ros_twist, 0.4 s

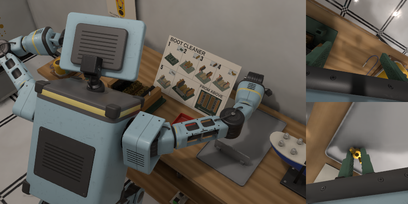R 612 -532 779, 2 1 -100, -83 -56 -2, 17. L 358 281 947, -1 0 -100, 0 100 0, 110. Base. Camera -525 -587 1955, 62 31 -72, 43 -90 -3

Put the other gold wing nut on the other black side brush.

right_twist: {linear: {x: -0.022, y: -0.013, z: 0.057}, angular: {x: 0.00, y: 0.00, z: 0.00}}
right_gripper: {position: 0.000}
left_twist: {linear: {x: 0.000, y: 0.000, z: 0.000}, angular: {x: 0.00, y: 0.00, z: 0.00}}
left_gripper: {position: 0.110}
cmd_vel: {linear: {x: 0.000, y: 0.000}, angular: {z: 0.000}}
